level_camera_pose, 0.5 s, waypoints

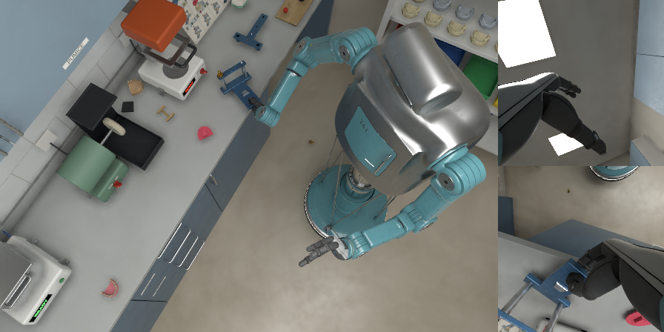R -93 1590 838, -52 27 81, 14 96 -23, 21, tips 16 29 124, 23 65 125, 7 65 125. L 81 1143 126, -87 -23 -43, -16 97 -19, 96, tips 15 12 123, 21 -106 124, 4 -106 125. Base. Camera 2548, -6 94 32, 100 7 0
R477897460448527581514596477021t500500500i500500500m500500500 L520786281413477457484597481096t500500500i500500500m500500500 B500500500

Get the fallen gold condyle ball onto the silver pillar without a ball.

R462883462484561578513579440007t502519494i498489497m499489495 L520786281413478457484597481096
